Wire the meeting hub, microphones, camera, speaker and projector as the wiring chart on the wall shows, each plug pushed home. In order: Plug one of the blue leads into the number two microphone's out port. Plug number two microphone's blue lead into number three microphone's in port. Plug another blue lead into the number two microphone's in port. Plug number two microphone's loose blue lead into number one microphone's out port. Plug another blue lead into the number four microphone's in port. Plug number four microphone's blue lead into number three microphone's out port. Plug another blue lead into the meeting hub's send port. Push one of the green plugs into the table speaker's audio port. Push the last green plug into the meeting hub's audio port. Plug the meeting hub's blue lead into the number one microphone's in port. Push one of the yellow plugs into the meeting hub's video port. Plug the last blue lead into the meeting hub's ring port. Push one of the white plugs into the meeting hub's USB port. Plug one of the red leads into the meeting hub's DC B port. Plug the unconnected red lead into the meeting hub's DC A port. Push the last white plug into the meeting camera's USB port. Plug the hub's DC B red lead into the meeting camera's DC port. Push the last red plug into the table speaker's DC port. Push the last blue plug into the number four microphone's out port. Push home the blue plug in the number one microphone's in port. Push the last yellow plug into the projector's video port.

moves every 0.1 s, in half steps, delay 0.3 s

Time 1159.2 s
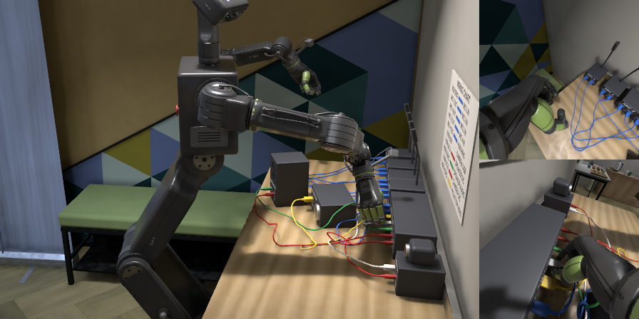C520 R607690622539592491476501403005t515532625i516560625m507544574r490540566l478539560e563612593 L571628760531584455446477419016t517475606i517430608m506456574r490460566l478461560e473601790

Ri506470485m500500497
Rm500500497r500500497
R498498496m500500497r500500497l500500498
R500498497500504500500
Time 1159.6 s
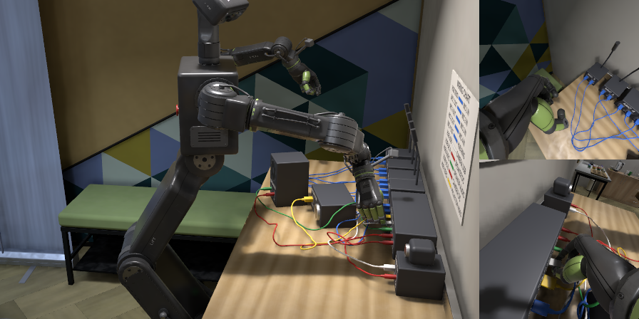C520 R607690622539592491476501403002t515534624i516560625m507544570r490540562l479539556e563612593 L571628760531584455446477419016t517475606i517430608m506456574r490460566l478461560e473601790

R503498497501508498500t505532485m500500497r500501498l500500498
R504498498501508498500
R504498498500506500500
Rm500501498r499501499l500501499
